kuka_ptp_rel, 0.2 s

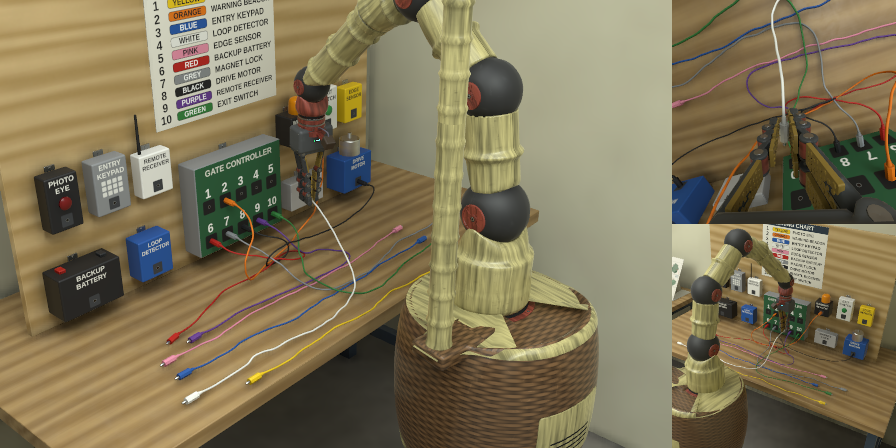R joints -2 8 31 93 -1 44 7, 594 19 939, 6 -1 -100, 8 100 0, 12. Torso joints 163. Base. Camera -887 1087 1733, 71 -55 -43, -61 -79 0

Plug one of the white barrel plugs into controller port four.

PTP_REL {A1 -1.60, A2 3.65, A3 -1.53, A4 -4.53, A5 0.57, A6 2.10, A7 -6.19}
GRIP(0.3)
